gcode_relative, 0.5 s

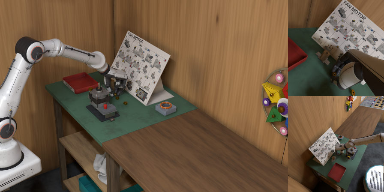R 776 69 22, 4 0 -100, 100 0 4, 11, tips 22 49 176, 34 83 179, 9 81 178, -14 61 79, -31 59 72. Camera -601 -1577 1217, 61 62 -49, 72 -69 2

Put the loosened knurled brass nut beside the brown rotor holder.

G91 G1 X-0.6 Y0.6 Z12.2 A0.0 B0.0 C0.0 S30.1
M100 (thumb) -1.0 -12.0 0.2
M100 (index) 0.4 11.3 -0.6
M100 (middle) -0.4 14.0 0.2
M100 (ring) 0.2 -2.4 6.2
M100 (little) 0.3 -1.9 5.0
